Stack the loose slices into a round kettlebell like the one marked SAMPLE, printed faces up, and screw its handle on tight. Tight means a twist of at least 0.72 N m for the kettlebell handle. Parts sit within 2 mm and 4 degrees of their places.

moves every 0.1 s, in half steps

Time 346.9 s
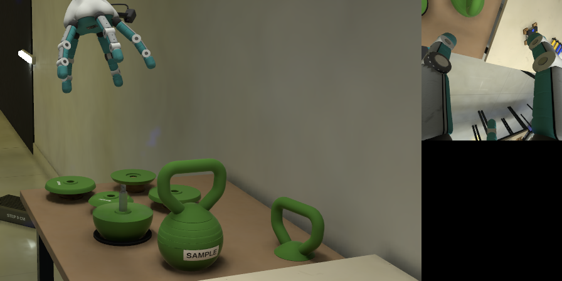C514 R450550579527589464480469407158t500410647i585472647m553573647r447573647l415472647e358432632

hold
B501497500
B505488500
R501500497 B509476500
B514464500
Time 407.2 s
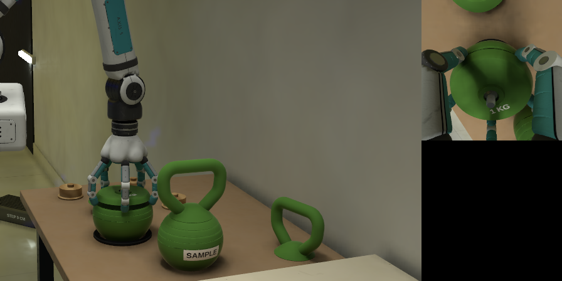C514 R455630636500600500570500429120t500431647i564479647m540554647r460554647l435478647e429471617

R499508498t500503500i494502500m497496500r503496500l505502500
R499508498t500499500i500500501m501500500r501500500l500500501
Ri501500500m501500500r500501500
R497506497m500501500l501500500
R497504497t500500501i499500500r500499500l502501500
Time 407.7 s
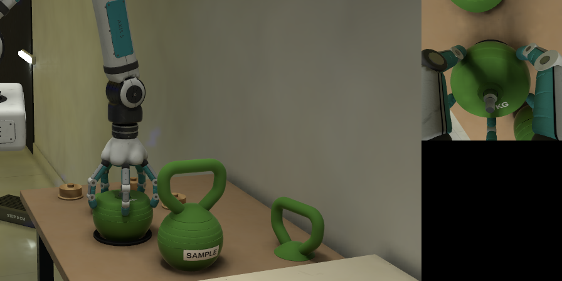C514 R455632637500600500570500429125t500428647i566478646m541556647r458557646l432477647e430472618

Rt500498500i502499500m501502500r499501500l499500500
R498504496t500494500i506498501m504505501r497504501l496499501
Rt500492499i509497500m505508500r496507500l493498500
Rt500495499i506498500m504506500
Rt500499500i502500500m501502500r499502500l498500500
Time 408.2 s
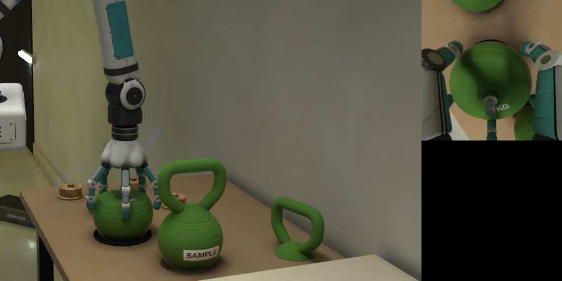C514 R455633637500600500570500429140t500421647i574476647m546563647r454563647l426476647e430473619

R497496497
R499488498
R497478499t500505500i499500500r501498500l502501500
R495458504t500506500i496501500m498497500r503496500l505501500
R493440514
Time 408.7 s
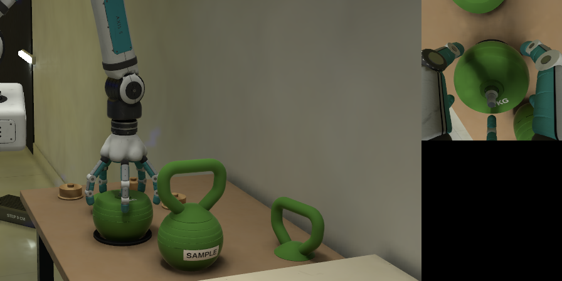C514 R454628637500600500570500429136t500425647i573476647m545563647r455562647l427476647e427469616

R488426532i496501500m498497500r502497500l504501500
R483424550t500498500i499500500m500500499l501500500
R480436566t500501501i494502501m496495501r504494501l507502501
R476456577t500498500i499500500m500499500r501499500l501501500
R475486584t500500499i499500500m499499500r501499500l501501500
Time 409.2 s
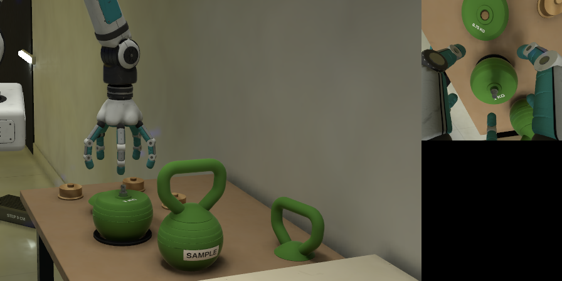C514 R450611652500600500570499429127t500427647i568478647m542558647r459556647l434478647e413462614

R475512584t500506500i492503500m495492500r505493500l508503500
R476542577t500501500i500500499m500500499r499501500l499500500
R477564570t500501500
R481572559
R485566549m501502500
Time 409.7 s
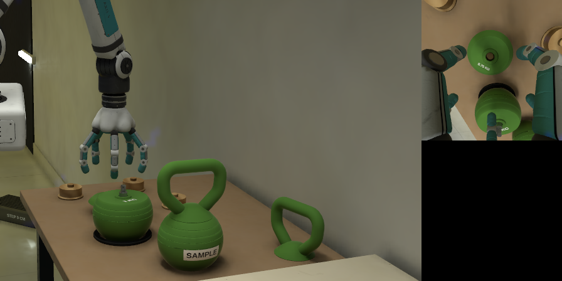C514 R444623672500600499570499429126t500429647i567478646m542557646r458557647l433478647e416472631

R488548532
R493530519
R494512507
hold
hold
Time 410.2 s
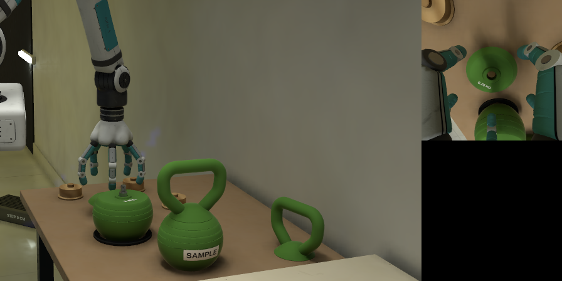C514 R442631678500600500570500429127t500429647i568478646m542558646r458558647l432478647e417478638

hold
R501510497
R500524496
R498540496
R498548496
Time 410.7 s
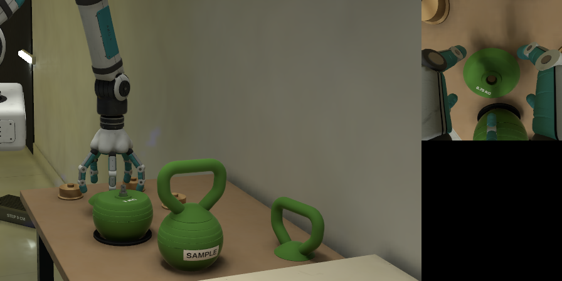C514 R442637677500600500570500429127t500429647i568478646m542558646r458558647l432478647e419481640

R499546498
R499538498
R499526498
R498516496t500503500i497501501m499498500r501499500l501500500
R499506498t500506500i494502501m497495500r503496500l504501500
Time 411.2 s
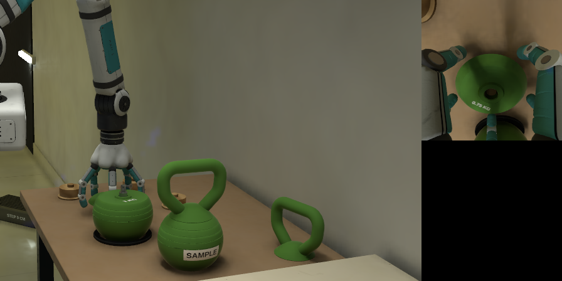C514 R442646677500600500570500429126t500430647i567478647m542558646r458557647l432478647e422488645

R497502499t500509500i491503500m495493500r505494500l507502500
R497500499t500510500i489504500m494491500r506492500l510503500
R498500496t500508500i490503500m493491500r506491500l511503500
R498500496t500495500i499500500m499499500r500499500l504501500
R499500498t500498500i494502500m496495500r503495500l504502500
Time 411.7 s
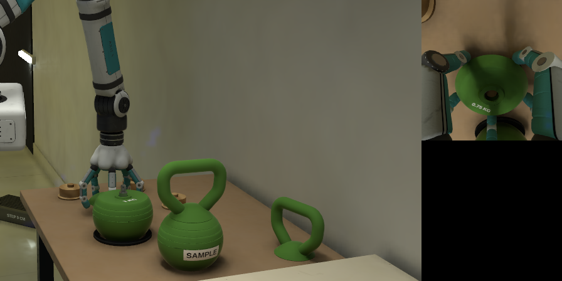C514 R442646678500600500570500429112t500436647i559480647m537551646r462552647l440480647e422489645

Rt500504500i488504499m492490500r507490500l510504500
R499498498t500509500i483506499m489485499r510486499l516505499
hold
Rl515505499
R497494499
R498486496
R498468496m491488499
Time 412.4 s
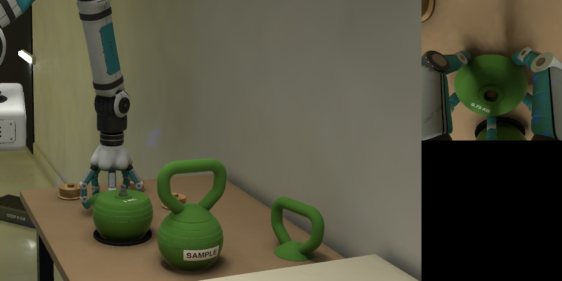C514 R442646677500600500570500429108t500437647i557481647m536549647r463550647l441480647e422488645

R501448493l515506499
R505424478
R511414457
R517408442
R520410429
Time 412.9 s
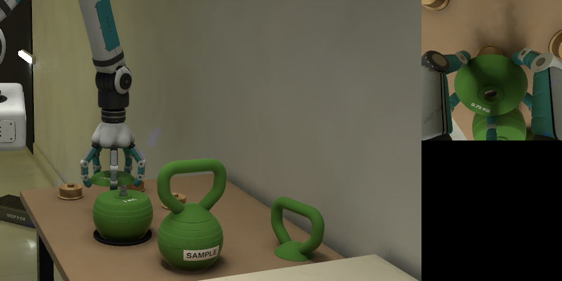C514 R445628670500600500570500429108t500437647i557481647m536549647r463550647l441480647e418474632

R524426418
R525450410
R527476404
R526492407
R522500419
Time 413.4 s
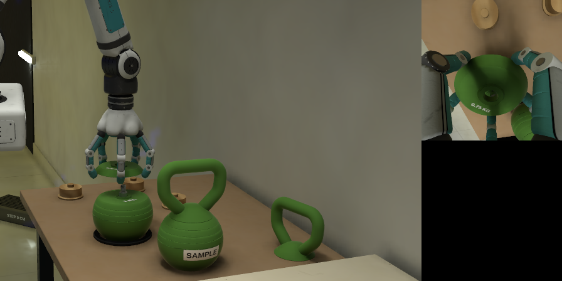C514 R452618646500600500570500429108t500437647i557481647m536549647r463550647l441480647e418464615

R517502437
R511502457
R506500475
R501498488
hold
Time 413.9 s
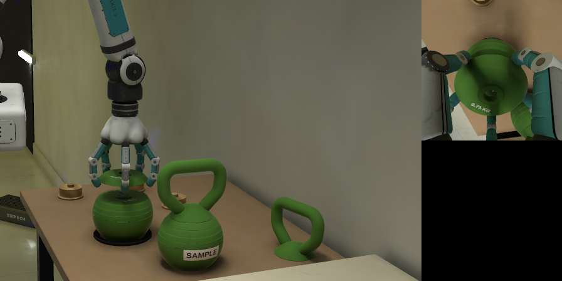C514 R455619637500600500570500429108t500437647i557481647m536549647r463550647l441480647e421464611

hold
hold
R499496498
R499500498
R499504498
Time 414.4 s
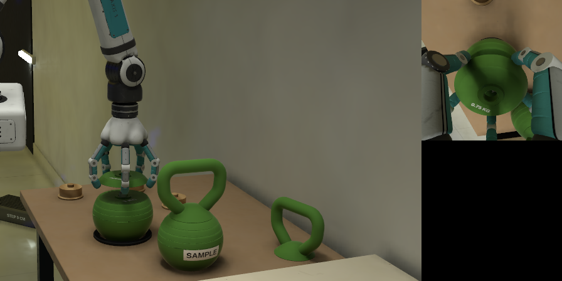C514 R455620636500600500570500429108t500437647i557481647m536549647r463550647l441480647e421464612

R500508500
R500514500
R499518498
R498520496
R498518496
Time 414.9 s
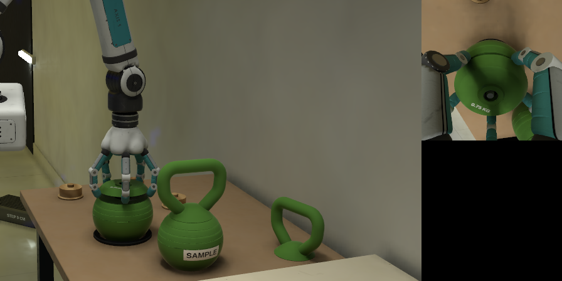C514 R455626637500600500570500429108t500437647i557481647m536549647r463550647l441480647e425468615

R498514496
R499512498t500505500i488505499m493491499r507491499l511505499
R499506498t500502500i496502500m498497500r502497500l504502500
R499506498t500499500i501500500m501500500r500500501l500500501
R498508496r500501500l500500501
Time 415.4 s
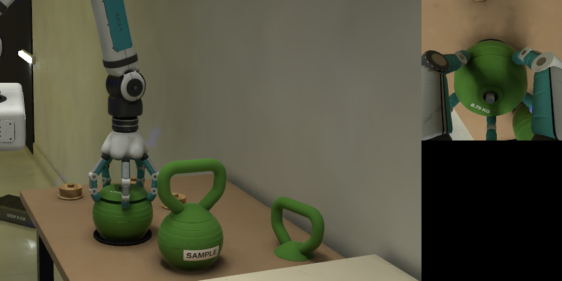C514 R455628637500600500570500429111t500436647i559480647m536550647r462551647l438480647e427470616

Rt500499500i501500500m501500500l500500501
R497504497t500499500m500501500r501500500l501500500
Rt500498500i502499500m501502500r499501500l499500500
Rt500494500i508497500m505507500r497505500l496498500
Rt500492500i510497500m506508500r496506500l494498500
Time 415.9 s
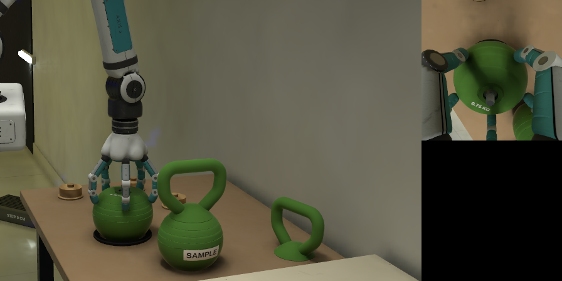C514 R455629637500600500570500429120t500431647i564479647m540554647r460555647l435478647e428470617

R499502498t500495500i507498500m504506500l494498499
Rt500499500i502500500m501502500r499502500l498500500
R498498496
Rt500498500i506498500m501502500r499502500l494499500
Rt500492501i522493496m505507501r495507501l479493496
Rt500489501i534489490m508512500r491512500l467489490
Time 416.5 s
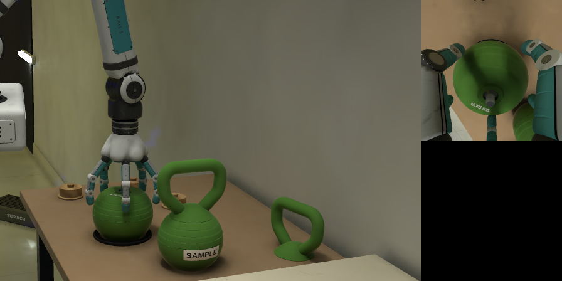C514 R455629637500600500570500429138t500423647i581474646m545562647r455562647l419474646e428470617

Rt500485500i534489486m509512500r491512500l468489487
Ri522493488m506508499r494508499l475492485
Ri511497492l486495489
Rt500498499i507498494
hold
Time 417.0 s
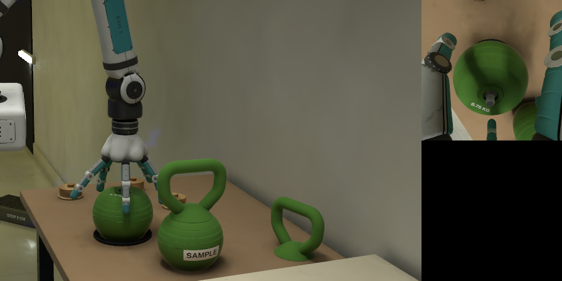C514 R455629637500600500570500429158t500410647i611464631m553572647r448572647l388463629e428470617

R499496498
R499488498l499500500
R499476498
R501454497
R505432496t500503500m499498500r501498500
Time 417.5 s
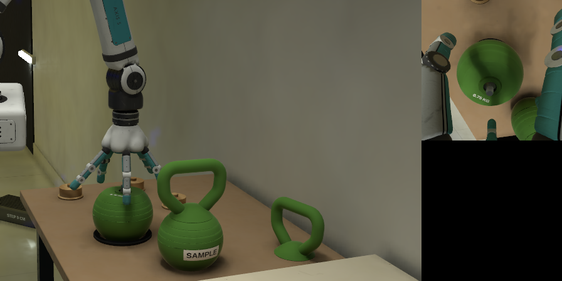C514 R455622637500600500570500429158t500410646i612464629m553573646r448572647l387463629e425467614

R513414494500496500500t500506500m497495500r503496500
R522406494500490500500t500509500m495493500r505493500
R528406494500482500500t500510500m494492500r506492500
R529410491500476500500t500510500m494492500r506491500
R527420492500474500500t500508500m494491500r506491500
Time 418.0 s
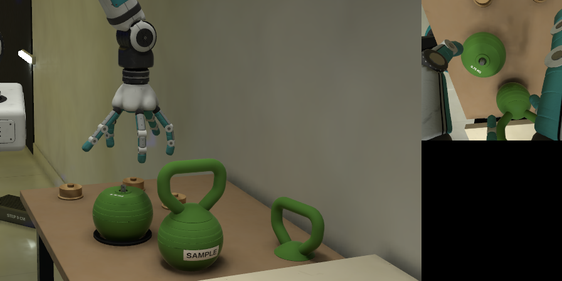C514 R462598635501600500580500440136t500424647i613464629m545562647r455561647l387463629e409457601

R525432493500474500500t500506500m493491500r506491500
R530450493498478501500t500505500m493491500r507491500
R535468490498480501500t500506500m493491500r507491500
R551486487500478500500t500507500m493491500r507491500
R566494485500474500500t500508500m493491500r507491500
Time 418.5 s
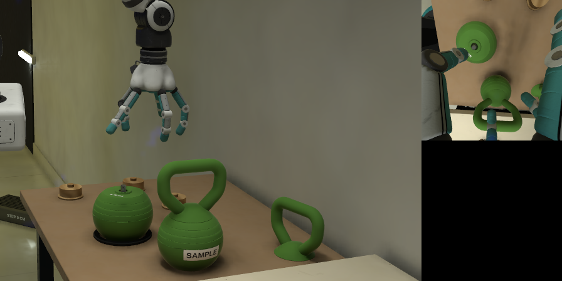C514 R472589633500600500591500459108t500434647i613464629m535548647r465548647l387463629e407455597

R579498481500472500500t500508500m493490500r507491500
R586500481500470500500t500508500m493490500r507490500
R592500480500466500500t500508500m493490500r507490500
R592498480500466500500t500508500m497496500r503496500
R592498480501466497500t500509500m497496500r503496500
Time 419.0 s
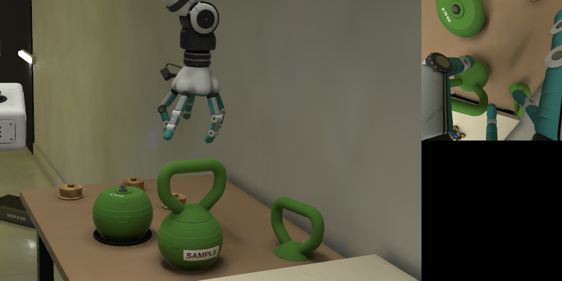C514 R496589629499600500599501488080t500446647i613464629m526537647r473537647l387463629e422461599

R589498479501468497500t500510500
R589498479499468498500t500504500m499499500r501499500
R587498480500468500500t500508498i498501502m495492498r506492498l501501501
R587498480500468500500t500501500i501500500m500499500r501499500l500501500
R586498481499468498500t500504500l500500499
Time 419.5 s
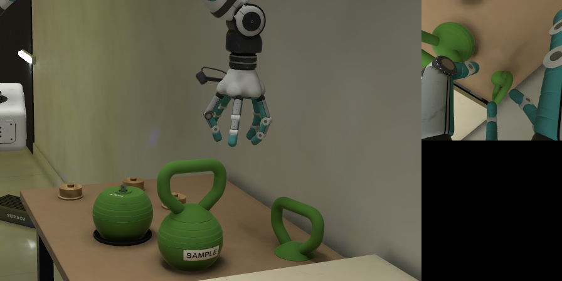C514 R521589624499600500598501518067t500455646i613464629m524532646r477532646l388464630e437470600

R576500483501472497500l499499499
R563504484501476497500m501502500
R550512488499478498500r499501500
R542524490500480500500
R543542489500478500500
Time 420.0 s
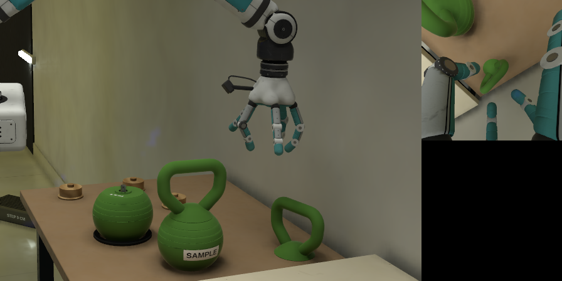C514 R536593621499600500592501539069t500457646i612464630m525534646r475534647l387463629e448481600

R550554488502474499500
R554562488501472497500
R553562487501472497500
R545552488499478498500
R535540490499486498500
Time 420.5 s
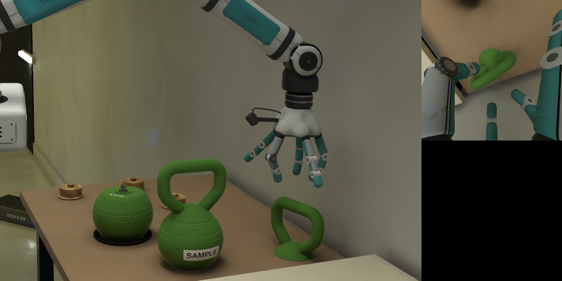C514 R550609618499600500580501559069t500457646i612464630m525534646r475534647l387463629e460497600

R521524493501492497500
R511512495
R504502498500500500500
hold
hold
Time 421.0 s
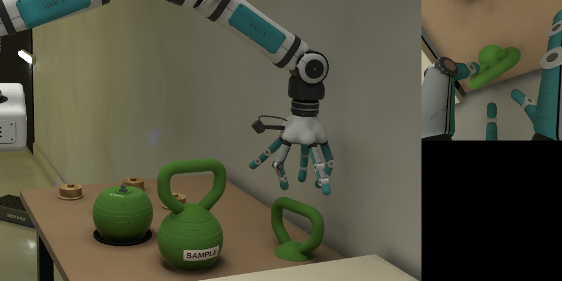C514 R552611618500600500579500561069t500457646i612464630m525534646r475534647l387463629e463503600

hold
hold
R499514498t500501500m499499500r501498500
R500530500t500505500m497496500r503495500
R500542500t500508500m495493500r505493500
R500544500t500510500m494491500r506491500
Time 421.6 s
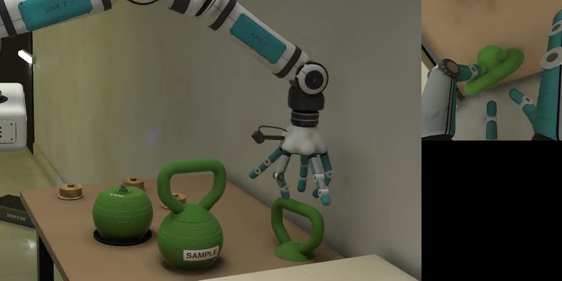C514 R553618618499600500579501561058t500463646i612464630m522530647r478530647l387463629e465506600

R499542498t500504500m497496500r504496500
R499534498t500504500m497496500r503496500
R497524497t500503499i501500499m498498499r502497499
R497518497t500509497i498500501m495494497r505493497l503501503
R497510499t500501500i501499499m499498500r502498500l500501500
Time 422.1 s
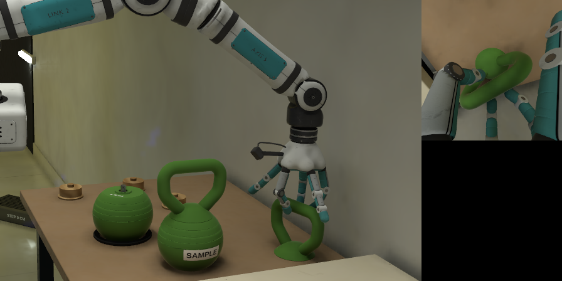C514 R553626618499600500579500561040t500472645i610465632m517523645r484522645l388463630e467511601

Rt500502501i502499498m498498501r502497501
Rt500501502m499499502r501498501l499500499
Rt500503501m498497501r502496500l498499498
Rt500504500m497496500r503496500
Rt500505500m497495500r501500500
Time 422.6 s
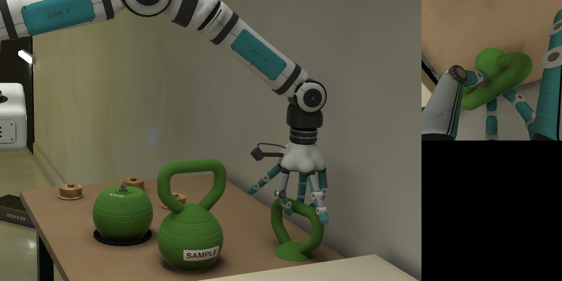C514 R553627618500600500579500561034t500475646i613463629m515520647r486520647l389464631e467512601

Rt500505500m497495500
Rt500505500m500499499r500500499
Rt500505500m500500499
Rt500505500
Rt500505497m496494497r503495498l499500499
Rt500512492i497501503m491487493r508489494l502501502
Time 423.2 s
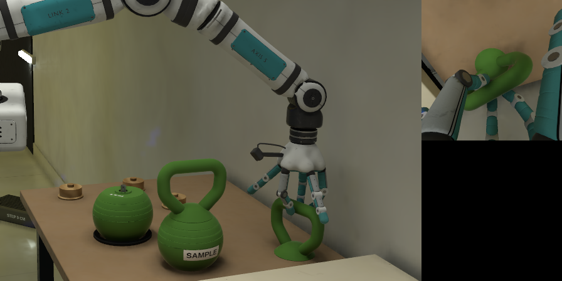C514 R553627618500600500579500561029t500481647i613463629m514520647r486520646l389464631e467512601

Rt500519487i494502505m487481489r512483490l505502504
Rt500520488i492503507r511484490l507502506
Rt500519488l507502505
Ri494502505m490483490r509485491l506502505
Ri494502505l506502505
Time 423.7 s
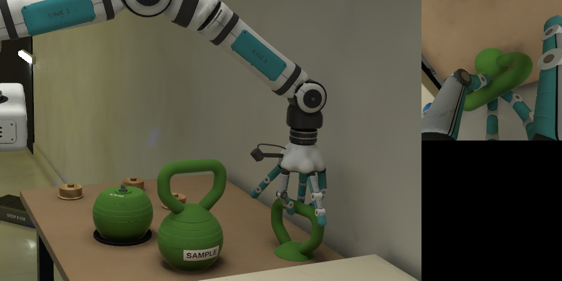C514 R553627618500600500579500561025t500482645i604466637m511518646r488518645l397467638e467512601

Ri494502504l506502504
Ri497501502l503501502
hold
R498488496i497501502m491482490r508485491l503501501
R497478497
R495456498
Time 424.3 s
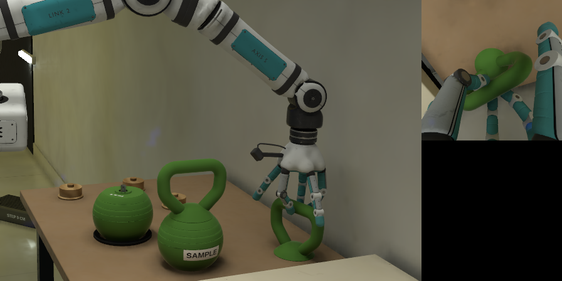C514 R552626618499600500579501561025t500481646i598468641m512518646r488518646l404469642e467511601

R494426501501498497500t500520488m491482489l505501503
R490394502501494497500l506502503
R483382501500488500500
R479382503500478500500
R479388503500470500500
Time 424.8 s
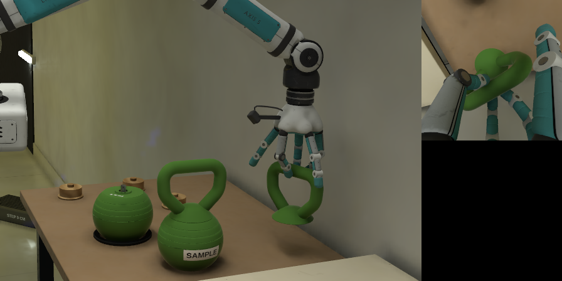C514 R549603619500600500573499568025t500481646i596469642m512518646r489518645l411471645e459495600

R479388503500466500500
R480386500501462502500
R477390502501460502500m492482489r507485491
R472396502500462500500
R457416507500462500500
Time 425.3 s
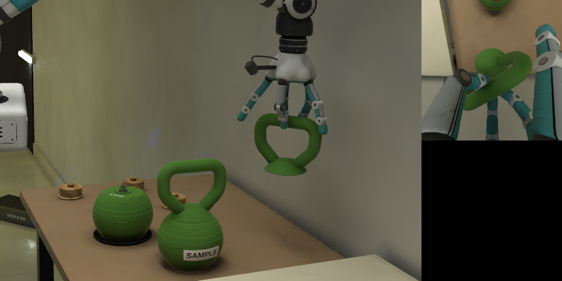C514 R544576620500600501546499589025t500481646i596469642m512517646r489518645l411471645e448481598

R434440510498462501500
R414462515498462501500
R404480516501462502500
R397488516501462502500t500521487r506485492
R396492517500462500500
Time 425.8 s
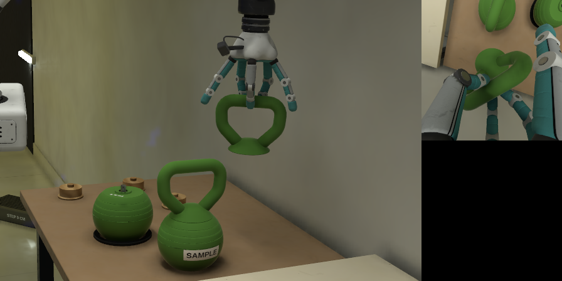C514 R522569624500600500512500599025t500481646i596469642m512517646r489518645l411471645e431466598

R394490518500462500500
R391490517501460502500
R393490516501460502500m493482489
R397490514501462502500
R397492516501464502500
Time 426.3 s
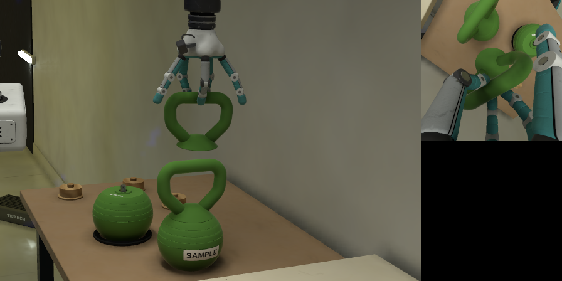C514 R493569629500600500475500597025t500481646i596469642m512517646r488518646l411471645e411456595

R397496516501462502500
R404506516500462500500
R414522513500464500500t500521486r505484491
R424542511501464502500
R430560510501462502500
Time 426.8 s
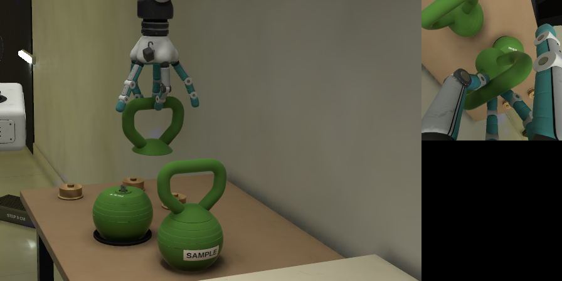C514 R469576634500600500444500583025t500481646i596469642m512517646r488517645l411471645e398453592

R436566509501464502500m494482490
R440564508500470500500
R450550505500480500500
R464530503500490500500
R480512500500496500500
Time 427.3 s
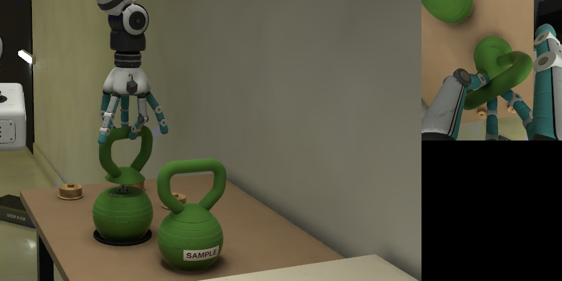C514 R455593636500600499426500567025t500481646i596469642m512517646r488517645l411471645e401454596

hold
hold
R498490496
hold
R499494498
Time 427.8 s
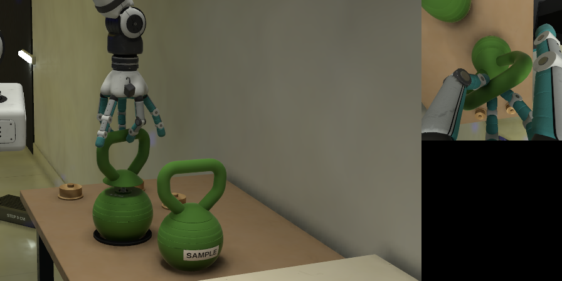C514 R454594636500600499426500567025t500481646i596469642m512517646r488517645l411471645e401454596

R499502498m495481490r504484492
R498506496503500501500
R498506496
R498502496500512500500
R497498499499534498500
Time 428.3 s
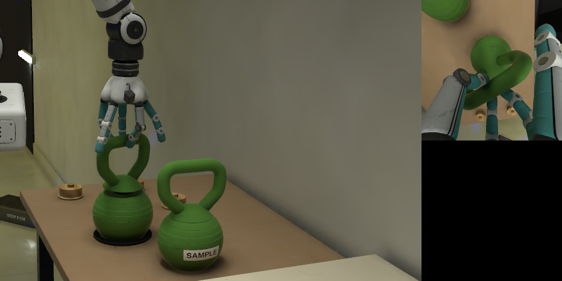C514 R454597636499600500428499569025t500480646i596469642m513516646r488517646l411471645e403455598

R497494499499562498500
R499492498500588500500
R499490498500602500500
R499490498500606500500
R499492498500608500500
